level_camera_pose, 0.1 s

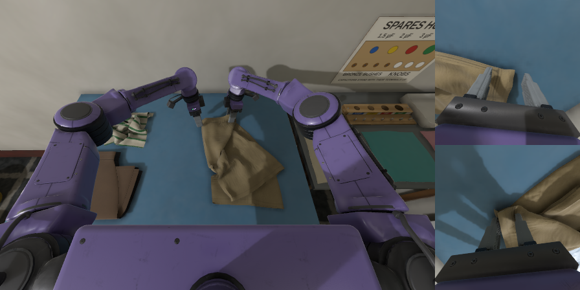R 64 606 508, -11 99 -8, 21 -6 -98, 31. L -89 585 479, 13 99 -6, -21 9 97, 60. Base. Head 0 60. Camera 1435, 0 87 50, 100 0 0
R516652377489599492521494402031 L478646370513599494479509597060 B500500500 E500500

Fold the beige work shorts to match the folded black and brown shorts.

R516651377489599489521492402046 L480649370513599493479510597060
